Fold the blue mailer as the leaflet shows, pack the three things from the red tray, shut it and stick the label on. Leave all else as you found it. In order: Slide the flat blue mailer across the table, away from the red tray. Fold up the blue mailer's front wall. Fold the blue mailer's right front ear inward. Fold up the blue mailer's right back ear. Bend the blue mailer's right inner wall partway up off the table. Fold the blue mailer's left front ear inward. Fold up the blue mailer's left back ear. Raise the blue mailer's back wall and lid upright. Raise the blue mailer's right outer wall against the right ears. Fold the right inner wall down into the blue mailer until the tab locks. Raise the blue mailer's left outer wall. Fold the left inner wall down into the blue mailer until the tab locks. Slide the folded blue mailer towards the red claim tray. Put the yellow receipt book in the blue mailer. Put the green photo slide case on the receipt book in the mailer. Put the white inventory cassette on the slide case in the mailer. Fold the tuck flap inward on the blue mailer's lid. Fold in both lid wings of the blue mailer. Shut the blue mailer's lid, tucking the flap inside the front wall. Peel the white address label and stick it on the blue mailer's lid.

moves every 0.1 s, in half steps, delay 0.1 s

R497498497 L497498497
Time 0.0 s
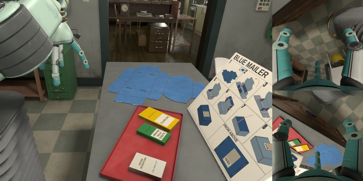C528 R442560393500600500486500599142t500418647i571541647m429541647e450520325 L419575467500600500514500401142t500582647i571459647m429459647e355510498

B500502500
B500507500
B501514499
L497498503 B501522498
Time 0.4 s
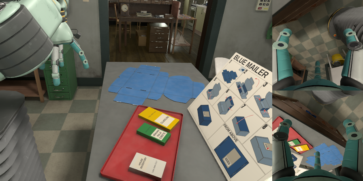C528 R442560394500600500486500599142t500418647i571541647m429541647e450520327 L418575468500600500514500401142t500582647i571459647m429459647e355510499

R499498504 B502530498
B502537498
B502543498
B502548497
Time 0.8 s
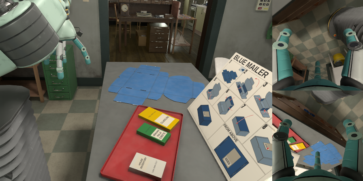C528 R441560406500600500487500599142t500418647i571541647m429541647e449520337 L418575481500600500514500401142t500582647i571459647m429459647e355510510

B503553497
B503558496
B503562496
B503564496
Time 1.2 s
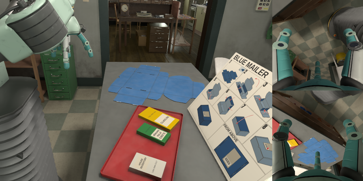C528 R440560428500600500488500599142t500418647i571541647m429541647e447519358 L417575502500600500513500401142t500582647i571459647m429459647e354510531

B503566496
B503568496
L499496496 B504568496
B504567496
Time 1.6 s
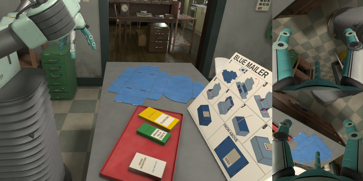C528 R438560454500600500489500599142t500418647i571541647m429541647e444519383 L416575529500600500511500401142t500582647i571459647m429459647e354510558

B504566496
B503564496
B503561496
B503557497
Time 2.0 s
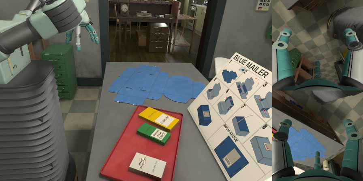C528 R437560480500600500490500599142t500418647i571541647m429541647e442520409 L416576555500600500510500401142t500582647i571459647m429459647e354510585

B503552497
B502546497
B502541497
B502535498
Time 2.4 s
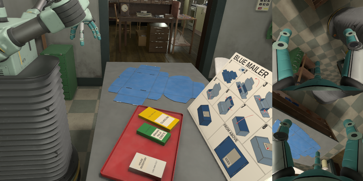C528 R436560500500600500491500600142t500418647i571541647m429541647e440520430 L416576575500600499509499400142t500582647i571459647m429459647e354510607

B501528499
B501520499
B500513499
hold
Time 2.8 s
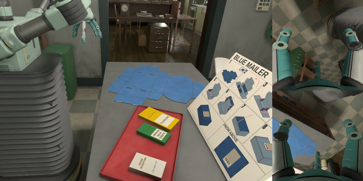C528 R435560510500600500491500600142t500418647i571541647m429541647e440520441 L415576586500600499509499400142t500582647i571459647m429459647e354510619

hold
hold
B500500500
L499498504
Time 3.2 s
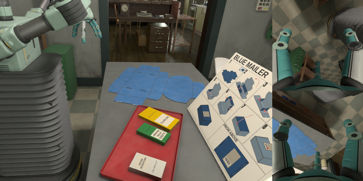C528 R435560510500600500491500600142t500418647i571541647m429541647e439520442 L415575586500600500509500400142t500582647i571459647m429459647e354510620

L497498509499496499500
L494498511497494497500
L493498513499492496500
L492498517497490494500e479514510
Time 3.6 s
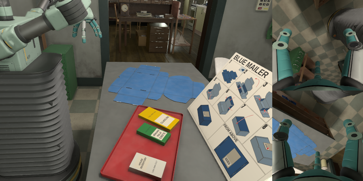C528 R435560511500600500491500600142t500418647i571541647m429541647e439519443 L415575588501600499511499401142t500582647i571459647m429459647e353511621

L492500523496488493500e473516510
L492502528494486492500e468522513
L490504533493484493500e465528516
L489506534491482492500e465538519
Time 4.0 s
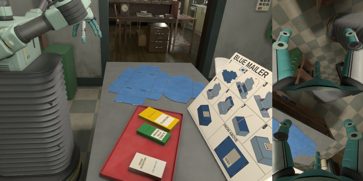C528 R435560511500600500491500600142t500418647i571541647m429541647e439519443 L414576591505600496517495402142t500582647i571459647m429459647e348514623

L489510534490482490500e463544520
L489514531487482490500e465552521
L492518528487482490500e466556523
L496522527486482492500
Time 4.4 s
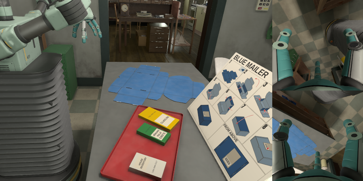C528 R435560511500600500491500600142t500418647i571541647m429541647e439520443 L413578597510599491527488404142t500582647i571459647m429459647e342521626

L499528524484482490500
L503532520484484490500
L507534513483486492500e487578521
L513536504483488492500e500582520
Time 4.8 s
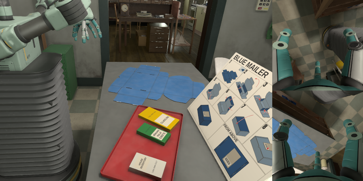C528 R435560511500600500491500600142t500418647i571541647m429541647e439519443 L413583601517597483535478409142t500582647i571459647m429459647e336531630

L521538496483490492500e511586520
L530538487483494492500e523582517
L537536480484498493500e535578515
L542534471486500494500e543574514
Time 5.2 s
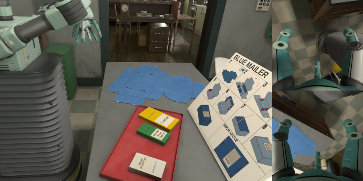C528 R435560511500600500491500600142t500418647i571541647m429541647e439520443 L417589600522594474539467414142t500582647i571459647m429459647e337544633

L546530464489502494500e557568511
L552526459491504494500e562564505
Re500502503 L555520453491508494500e571552502
L559512449494510494500e578542501
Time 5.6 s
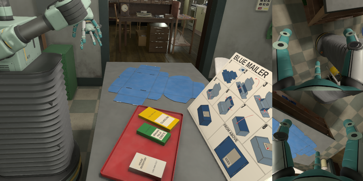C528 R435560511500600500491500600142t500418647i571541647m429541647e439520443 L425594595525591468536461416142t500582647i571459647m429459647e344555634

L560506444497512494500e582528497
L563500442503512494500e589516495
Re499500501 L559494443507512496500e586502489
L555490447508512494500e582492488
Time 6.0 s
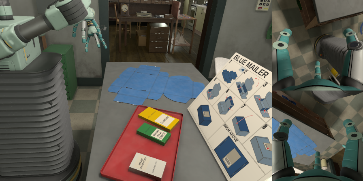C528 R435560511500600500491500600142t500418647i571541647m429541647e439519443 L435596587525590465530458414142t500582647i571459647m429459647e356561634

Re499500504 L552484450511512494500e579482485
Re500502503 L549480453514512494500e573472483
L546478459517510494500e573468480
L542474463517510494500e566460478
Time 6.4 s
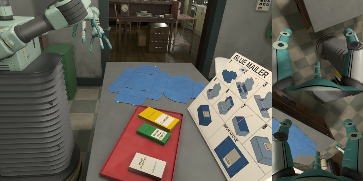C528 R435560511500600500491500600142t500418647i571541647m429541647e439519443 L444594579525592469523463410142t500582647i571459647m429459647e369558632

L538472467518508493500e558456478
L534472471518506493500e548452480
L531472477518506493500e542454480
L525472483517504494500e538452479
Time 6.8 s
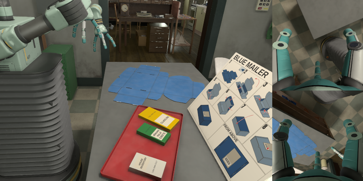C528 R435560511500600500491500600142t500418647i571541647m429541647e439520443 L451591574527594477518472406142t500582647i571459647m429459647e379552629

L523472486517504494500e534458480
L518474490516502496500e527458481
L516476493516502496500e523462483
L514478494513500496500e518466484
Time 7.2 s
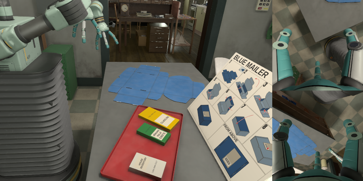C528 R435560511500600500491500600142t500418647i571541647m429541647e439519443 L455587572529595485515480403142t500582647i571459647m429459647e384544625

L510480496510500496500
L507484496507500496500
hold
hold
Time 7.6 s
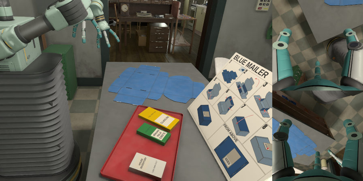C528 R435560511500600500491500600142t500418647i571541647m429541647e439520443 L457584572531594491515485402142t500582647i571459647m429459647e386540624

L499496499
hold
L499496499501500501500
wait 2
R520508483501476496500t500505500i496498500m504498500 L541500481499498490500t500495500i496503500m504503500
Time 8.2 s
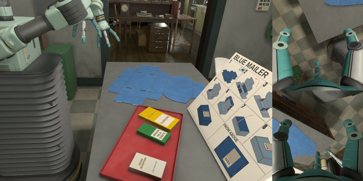C528 R435560511500600500491500600142t500418647i571541647m429541647e439520443 L457584572531595491515486402142t500582647i571459647m429459647e386539623

R541516467503452491500t500509500i492496500m508496500 L583502467496494479500t500491500
R560524453504432490500t500511500i490494500m510494500 L618504454494492469500t500495500i496502500m504502500
R566528447506424489500t500510500i491495500m509495500 L631504447494490466500t500497500i496502500m504502500
R566528447504422487500t500507500i491495500m509495500 L633504448493490465500t500498500i496502500m504502500
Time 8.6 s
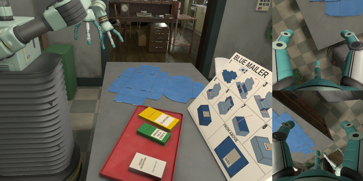C528 R440562507503600501472500596130t500427647i563537647m437537647e440520438 L467584569539592491516483403136t500575647i567462647m433462647e392540620

R563528450504422487500t500506500i491495500m509495500 L633504448491492466500i496502500m504502500
R563526450503422486500t500505500i491495500m509495500 L631502450490492465500t500498500
R565526451503422486500t500506500i491494500m509494500 L631504450491492466500t500500501i498501500m502501500
R566526450501424484500t500507500i497498500m503498500 L634504450491492463500t500493502i489506502m511506502e573536440
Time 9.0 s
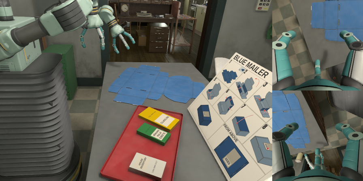C528 R451567499508600506434501575108t500436647i552530647m448530647e441523427 L490585561555583489517476404128t500572647i562464647m438464647e404544613

R568528449500424483500t500508500i497498500m503498500 L634504450493492465500t500499500i498501500m502501500e573540434
R566528447498424482500t500508500i497498500m503498500 L634504450491492463500t500493500i492505501m508505501e570544432
R565528449497424480500t500502500i491495499m509495499 L631504450490492465500t500502499i505497499m495497499e567546426
R565526449497424480500t500499500i498499500m502499500 L631506450490492465500t500502499i505497499m495497499e567552417
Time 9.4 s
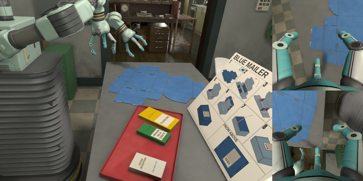C528 R463572491513599511409507541094t500445647i547527647m453527647e441526417 L512586553570570488516468406117t500569648i556467648m444467648e415550603

R566528450496424479500t500501500 L633506451490492465500
R566526450496424479500 L634504450490492465500
R566528450494424477500 L633506451490494468500
R566528450493424476500 L618526457493496476500
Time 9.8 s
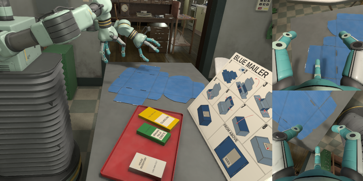C528 R474576484518597516402518499089t500446647i545526647m455526647e440530409 L534587544582555488513460409125t500570647i561465647m439465647e426557590

R566526450491426475500 L599544468496498484500
R565526451490426473500 L562542480
R565526451489426475500 L531524491
R565528451489426475500
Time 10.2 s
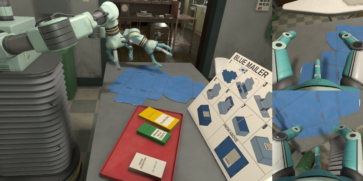C528 R485581476523595520414530459089t500447647i545526647m455526647e439534402 L552593538588546487510456411125t500571647i561465647m439465647e434565571

R565526451487426473500
R566528453488428472500
R566528453487428470500
R568528451486430469500
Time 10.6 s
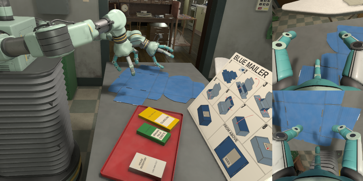C528 R496586468527593524443536426089t500447647i545526647m455526647e438538397 L554594538588545487510456411125t500571647i561465647m439465647e435566569

R565528451484430468500
R565526451483430466500
R565526451483430466500
R565528451483430466500
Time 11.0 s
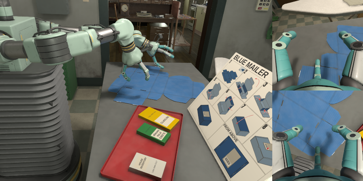C528 R507591460533590529482536408089t500447647i545526647m455526647e437543394 L554594538588545487510456411125t500571647i561465647m439465647e435566569

R566530453483434469500
R572542458487452476500
R573552468
R555544481
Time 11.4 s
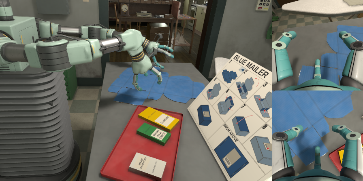C528 R519596452536587533522527406089t500447647i545526647m455526647e438548394 L554594538588545487510456411125t500571647i561465647m439465647e435566569

R530526493
hold
hold
R497496500500500500500
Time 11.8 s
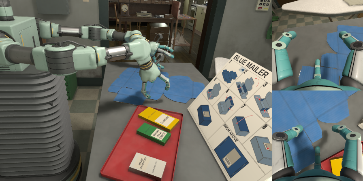C528 R526602450537587534526525407089t500447647i545526647m455526647e441552398 L554594538588546487510456411125t500571647i561465647m439465647e435566569

hold
hold
hold
hold
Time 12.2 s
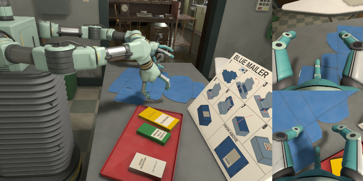C528 R526602450537587534526525407089t500447647i545526647m455526647e441552399 L554594538588545487510456411125t500571647i561465647m439465647e435566569

R494496500
R493494501 L492496500
R493492501 L490494501
hold
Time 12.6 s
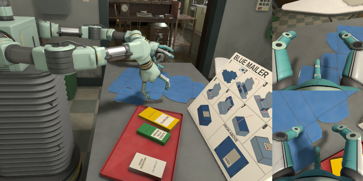C528 R526602450537587534526525407089t500447647i545526647m455526647e441552398 L554594538588545487510456411125t500571647i561465647m439465647e434566569

hold
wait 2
R497500503 L494500500
R496504504 L494504503
R497508506500498500500 L494508503500498500500
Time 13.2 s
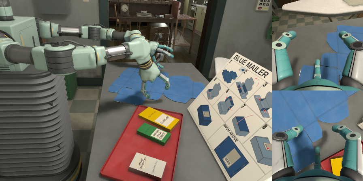C528 R526602450537587534526525407089t500447647i545526647m455526647e440552398 L553593538588545487510456411125t500571647i561465647m439465647e434566570

R497510506 L496510504
R497512506 L496512504
R497512506 L496512504
R497512506 L496512504
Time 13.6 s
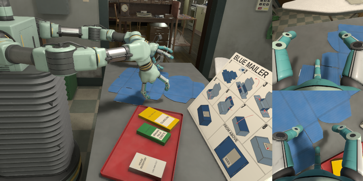C528 R526604451536587534527525407089t500447647i545526647m455526647e441553399 L553596539588546488511456411125t500571647i561465647m439465647e434567570

R496512504 L496512504
R496512501 L496512501
R496512501 L494512500
R497512500 L494512500
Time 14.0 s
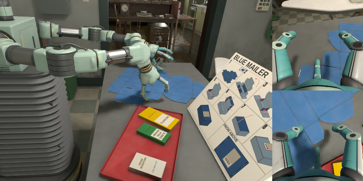C528 R526607451536587534527525407089t500447647i545526647m455526647e441554399 L553598539588546488511456411125t500571647i561465647m439465647e434568570

R496512501 L494512500
R496514501 L494516500
R499496501m498501500 L497496500
Lm496498499
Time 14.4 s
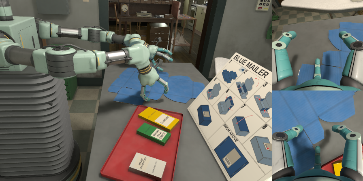C528 R525608451537587534527525407087t500447647i545526647m458525646e441555399 L553599539588545488511456411122t500571647i561465647m443467647e434569570

Rm495502501 Lm494497499
Rm496502500 Lm494497499
Lm495497499
R496498501m497502500
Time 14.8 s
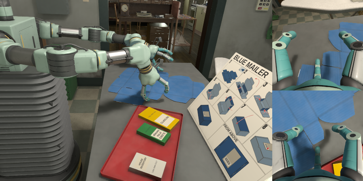C528 R526607451536587534527525407089t500447647i545526647m455526647e441555399 L553599539588546488511456411124t500571647i561465647m440465647e434569569

R494500506 L490498499m495497498
R489502517500498497500 L480502494
R482504527500496497500 L469504495500502503500
R472504537503494494500 L460506506503510514500m494498498
R462502541507492493500m496500501 L451508524503516525500
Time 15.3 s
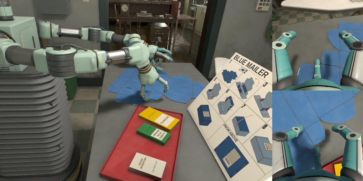C528 R525607453537586534528525407089t500447647i545526647m456527646e441555399 L552599538588546488511456411124t500571647i561465647m440465647e433569572

R451502547508486491500m495500501 L431508542506520534500
R437500553510482493500m493499501 L406510553506518537500m492495498
R423500556510476493500 L373510557509514537500
R411500550511472491500m491500501 L348512552509512537500m491494498
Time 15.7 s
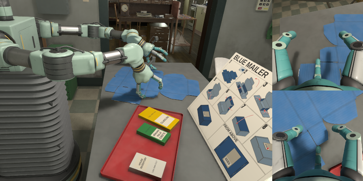C528 R519607460538584539535526410087t500447647i545526647m458527646e439556395 L542600543579558482509460409123t500571647i561465647m441467647e430564581

R404500532513468493500m491500500 L333514535510508538500m491493498
R405500513513468493500m491501500 L335518514510508538500m490493498
R417500496511472494500m490501500 L351520491512510540500m489493497
R431500488511478494500m490502500 L377522480512516540500
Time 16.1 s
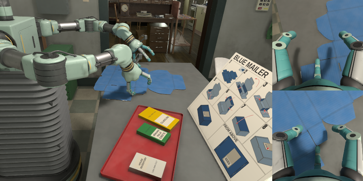C528 R505606466534580550550529419088t500447647i545526647m457525647e435558387 L518602550565573482511467406123t500571647i561465647m442466647e420558599

R445500485513482496500 L406524472512520540500m486493496
R459494488511486497500m490503500 L435514475512522534500
R477476492m490504500 L462492482507516524500m484494496
R475466500504494499500i499499500m499501500 L480478483507512516500t500501500i501499500m482493495
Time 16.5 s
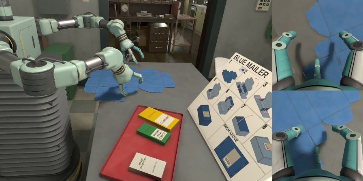C528 R495606465531575558560532427088t500447647i545526647m455524647e429561378 L501605546547586482508475403123t500571647i561465647m443465647e418552601

R442470513501490499500t500505499i493496499m509497499 L484480468509518514500
R401482526501486499500t500511499i486492498m521491498 L480490446516528518500t500502500i502499500m502501501
R373494529500482500500t500501500i499500500m501501500 L474506429520536522500m508504503
R364500532503480500500t500501500i499500500m501500500 L473510422521540524500t500502500i502499500
